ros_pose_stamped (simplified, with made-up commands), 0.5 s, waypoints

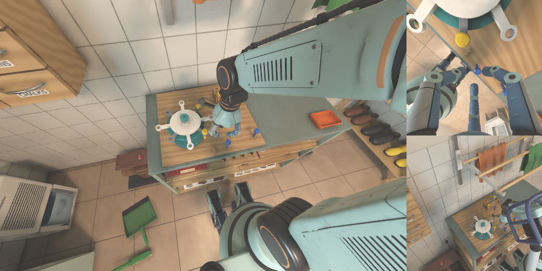R 301 53 152, 2 0 -100, 33 -95 0, 34, tips 0 -25 146, 22 13 146, -22 12 146. Base. Camera 53 193 596, 48 -12 -87, -25 -97 0
pose: {position: {x: 0.3014, y: 0.0534, z: 0.1517}, orientation: {x: -0.986, y: -0.166, z: -0.009, w: 0.001}}
gripper: {position: 0.0341}
thumb: {thumb_x: 0.0000, thumb_y: -0.0251, thumb_z: 0.1463}
index: {index_x: 0.0217, index_y: 0.0127, index_z: 0.1465}
middle: {middle_x: -0.0217, middle_y: 0.0123, middle_z: 0.1464}
base: {forward: 0.0000, left: 0.0000, turn_left: 0.000}

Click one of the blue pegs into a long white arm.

pose: {position: {x: 0.2893, y: 0.0235, z: 0.0976}, orientation: {x: -0.983, y: -0.184, z: -0.005, w: -0.002}}
gripper: {position: 0.0345}
thumb: {thumb_x: 0.0000, thumb_y: -0.0252, thumb_z: 0.1463}
index: {index_x: 0.0219, index_y: 0.0131, index_z: 0.1464}
middle: {middle_x: -0.0218, middle_y: 0.0128, middle_z: 0.1466}
base: {forward: 0.0000, left: 0.0001, turn_left: 0.000}
